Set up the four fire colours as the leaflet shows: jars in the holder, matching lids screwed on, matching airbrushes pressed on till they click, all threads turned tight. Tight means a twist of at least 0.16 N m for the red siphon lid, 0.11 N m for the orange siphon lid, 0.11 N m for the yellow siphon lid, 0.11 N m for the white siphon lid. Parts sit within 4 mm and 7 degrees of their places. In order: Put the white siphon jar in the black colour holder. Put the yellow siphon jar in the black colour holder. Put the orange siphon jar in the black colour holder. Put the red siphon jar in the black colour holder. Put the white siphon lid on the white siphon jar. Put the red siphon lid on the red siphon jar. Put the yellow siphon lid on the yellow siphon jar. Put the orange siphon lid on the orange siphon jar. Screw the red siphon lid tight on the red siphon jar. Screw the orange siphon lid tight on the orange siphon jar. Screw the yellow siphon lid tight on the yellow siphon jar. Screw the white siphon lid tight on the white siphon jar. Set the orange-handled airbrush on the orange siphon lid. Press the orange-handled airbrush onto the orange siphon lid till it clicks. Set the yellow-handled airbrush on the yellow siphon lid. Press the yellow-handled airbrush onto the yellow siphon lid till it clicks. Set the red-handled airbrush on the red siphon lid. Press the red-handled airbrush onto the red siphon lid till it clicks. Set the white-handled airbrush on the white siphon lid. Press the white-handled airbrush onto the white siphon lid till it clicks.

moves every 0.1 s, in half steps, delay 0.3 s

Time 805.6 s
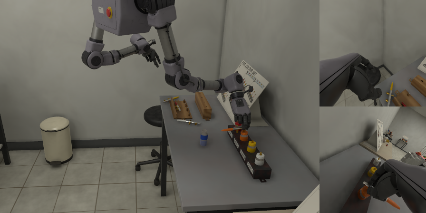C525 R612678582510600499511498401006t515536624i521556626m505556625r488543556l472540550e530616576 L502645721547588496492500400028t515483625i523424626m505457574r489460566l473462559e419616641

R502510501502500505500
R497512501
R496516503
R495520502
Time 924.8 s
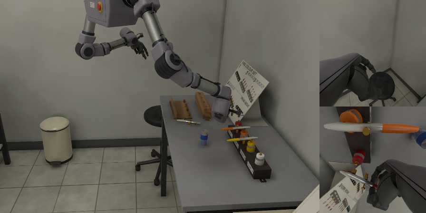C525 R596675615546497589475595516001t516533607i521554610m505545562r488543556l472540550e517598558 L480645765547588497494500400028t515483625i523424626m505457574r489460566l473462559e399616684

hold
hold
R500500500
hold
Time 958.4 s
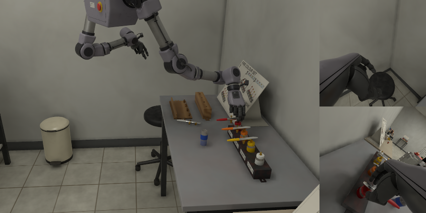C525 R609679607505600500512500401027t515526624i522568625m505568625r489540566l473538559e526611610 L480645765547588497494500400028t515483625i523424626m505457574r489460566l473462559e399616684

hold
hold
hold
hold
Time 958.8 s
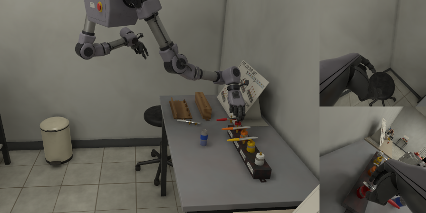C525 R609679607505600500512500401027t515526624i522568625m505568625r489540566l473538559e526611610 L480645765547588497494500400028t515483625i523424626m505457574r489460566l473462559e399616684

hold
R500478500
R497456501501502498500
R485446499500508500500
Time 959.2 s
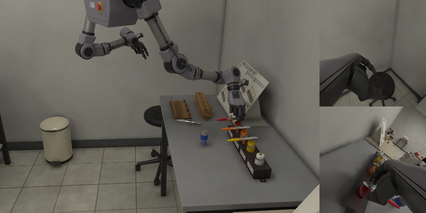C525 R609679607505600500512500401027t515526624i522568625m505568625r489540566l473538559e526611610 L480645765547588497494500400028t515483625i523424626m505457574r489460566l473462559e399616684

R465450497501516503500
R444458495503524504500
R433472493504530505500
R439482495504528505500
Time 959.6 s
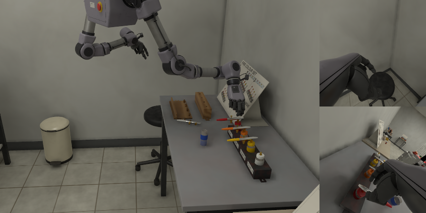C525 R605669606505600501507500400027t515526624i522568625m505568625r489540566l473538559e523612606 L480645765547588497494500400028t515483625i523424626m505457574r489460566l473462559e399616684

R454488498503520504500
R474494497501510503500
hold
R500500500500502500500
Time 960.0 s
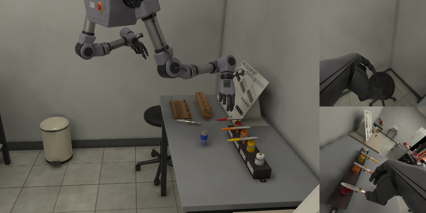C525 R593664605504600502488503401027t515526624i522568625m505568625r489540566l473538559e518614600 L480645765547588497494500400028t515483625i523424626m505457574r489460566l473462559e399616684

hold
hold
hold
hold
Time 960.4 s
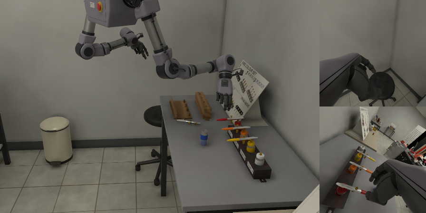C525 R592664605504600502486503401027t515526624i522568625m505568625r489540566l473538559e517614600 L480645765547588497494500400028t515483625i523424626m505457574r489460566l473462559e399616684

hold
B500501500
B502509500
B505522500
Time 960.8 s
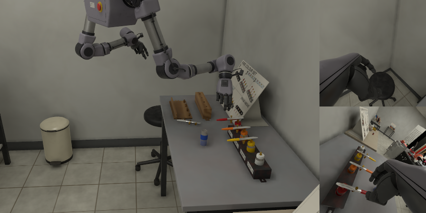C525 R592664605504600502486503401027t515526624i522568625m505568625r489540566l473538559e517614600 L480645765547588497494500400028t515483625i523424626m505457574r489460566l473462559e399616684

B508538499
B510550498
B512556498
B512558498
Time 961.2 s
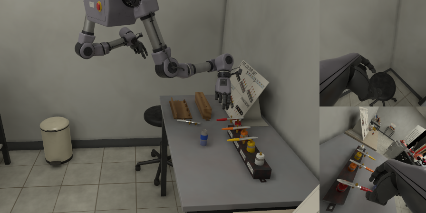C525 R589663612504600502486503401027t515526624i522568625m505568625r489540566l473538559e514614608 L477646773547588497494500400028t515483625i523424626m505457574r489460566l473462559e396616692

B512557499
B511551499
B509542499
B506529499
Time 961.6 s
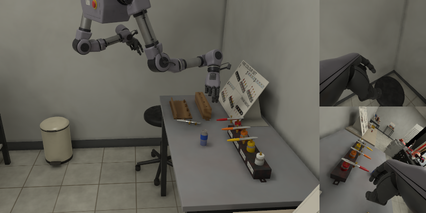C525 R578664635504600503486503401027t515526624i522568625m505568625r489540566l473538559e503614630 L467645796547588497493500400028t515483625i523424626m505457574r489460566l473462559e386616715

B503514499
hold
hold
hold
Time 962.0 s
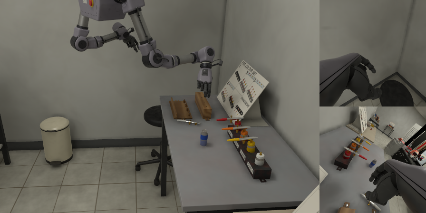C525 R572664647504600502486503401027t515526624i522568625m505568625r489540566l473538559e497614642 L462645808547588497493500400028t515483625i523424626m505457574r489460566l473462559e380616727

hold
hold
hold
hold
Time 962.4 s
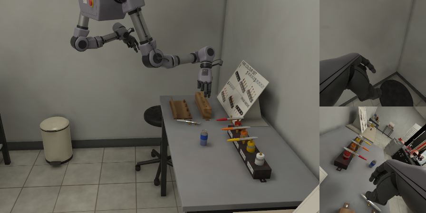C525 R573664646504600502485503401027t515526624i522568625m505568625r489540566l473538559e498614642 L462645807547588497493500400028t515483625i523424626m505457574r489460566l473462559e380616727

hold
hold
hold
hold
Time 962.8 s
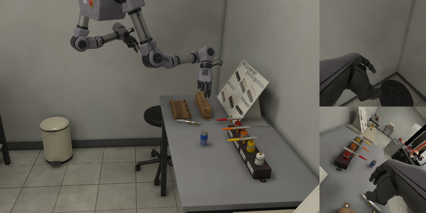C525 R573664646504600502485503401027t515526624i522568625m505568625r489540566l473538559e498614642 L462645807547588497493500400028t515483625i523424626m505457574r489460566l473462559e380616727

hold
hold
hold
hold
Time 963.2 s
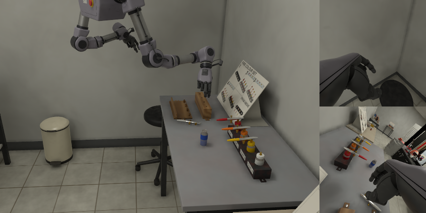C525 R572664646504600502485503401027t515526624i522568625m505568625r489540566l473538559e498614642 L462645807547588497493500400028t515483625i523424626m505457574r489460566l473462559e380616727

hold
Rt500498501i500503502m500498499
Rt500488502i501514503m500486490
Rt500474502i502526502m500476471
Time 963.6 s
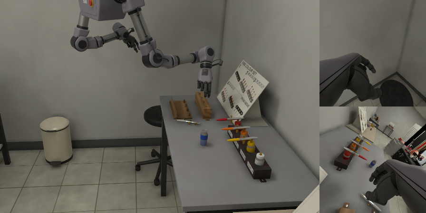C525 R572664646504600502485503401027t515526624i522568625m505568625r489540566l473538559e498614642 L462645807547588497493500400028t515483625i523424626m505457574r489460566l473462559e380616727

Rt501468499i503528499m500481462
Rt500474496i502523496m500490465
Ri501512497m500499478
Rt500494498m500499490
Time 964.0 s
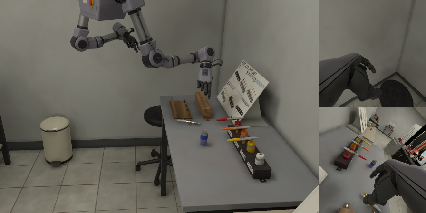C525 R572664646504600502485503401052t515502626i525593628m505545597r489540566l473538559e498614642 L462645807547588497493500400028t515483625i523424626m505457574r489460566l473462559e380616727

Rm500500495
hold
R497504501t500507501i500496501
R487520500499506502500t500510502i499493501
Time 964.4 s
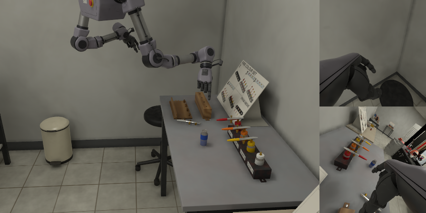C525 R572664646504600502485503401071t515488623i526605625m505543576r489540566l473538559e498614642 L462645807547588497493500400028t515483625i523424626m505457574r489460566l473462559e380616727

R470540500499514502500t500513501i499490501
R452562501497520501500t500511498i499490500
R441578500496524503500t500511493i499490497
R436586500496526503500t500510489i499490492
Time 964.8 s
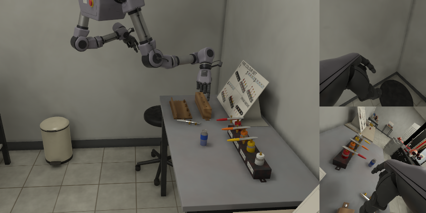C525 R570668646503600502481502402058t515497625i525597626m505543574r489540566l473538559e496615643 L462645807547588497493500400028t515483625i523424626m505457574r489460566l473462559e380616727

R438584501496526503500t500510486i499490488
R438582501498526504500t500510490i499491487
R443578501498524504500t500510494i499491491
R453564499496520503500t500511499i499490496
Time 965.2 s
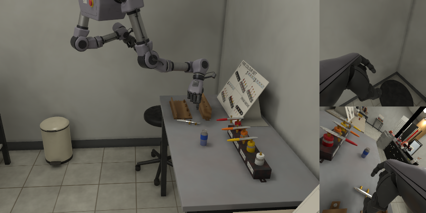C525 R557685646501600498463499407036t515512614i524582618m505543574r489540566l473538559e490617646 L462645807547588497493500400028t515483625i523424626m505457574r489460566l473462559e381616727

R468542501497514501500t500506500i499490499
R484522500500508500500t500503500i499495500
Ri500496500
hold
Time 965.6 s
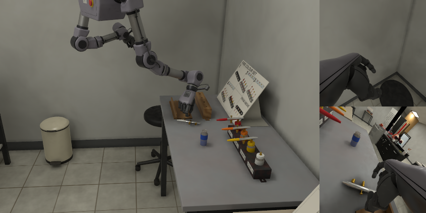C525 R547699646499600496450497414018t515524609i523570610m505543574r489540566l473538559e489618650 L462645808547588497493500400028t515483625i523424626m505457574r489460566l473462559e381616727

Rt500501500
Rt500499500i500498500
Rt501503499i500496498m500500498r500500499l500500499
R500500500t500501500i500501500m500501500r500500501l500500501
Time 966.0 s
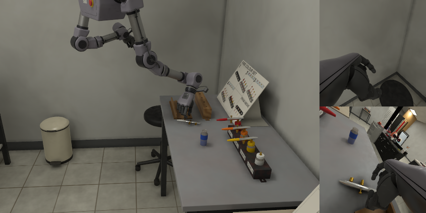C525 R546700646499600497449497414015t515525608i523566610m505543574r489540566l473538559e489618650 L462645807547588497493500400028t515483625i523424626m505457574r489460566l473462559e380616727

Rm500500501r500500501l500500501
Rm500500501l500500501
R499500497
Rr500500499
